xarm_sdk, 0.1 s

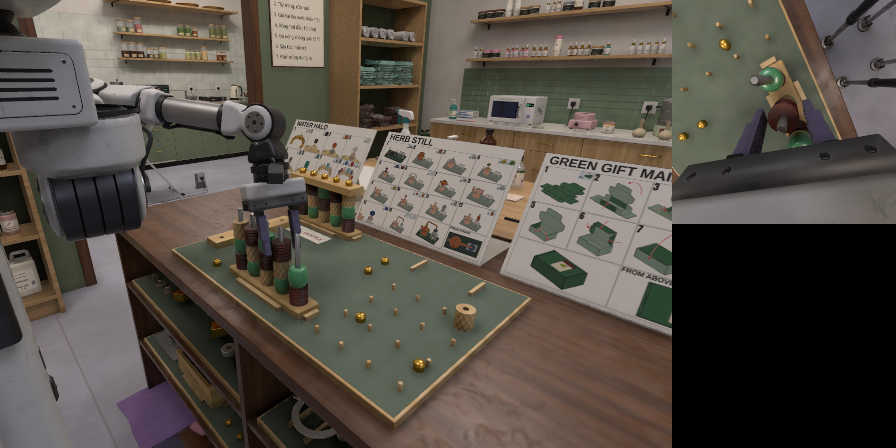R 517 -10 132, -5 -25 -97, -97 25 -1, 47. Base. Camera 137 -560 431, 64 68 -36, 73 -69 1
arm.set_servo_cartesian([517.5, -10.3, 132.4, -179.4, -14.9, -104.5])
arm.set_gripper_position(367)
base.move(0.0, 0.0, 0.0)

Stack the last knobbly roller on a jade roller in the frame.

arm.set_servo_cartesian([518.2, -10.9, 156.4, -179.4, -14.9, -104.5])
base.move(0.1, 0.0, 0.0)
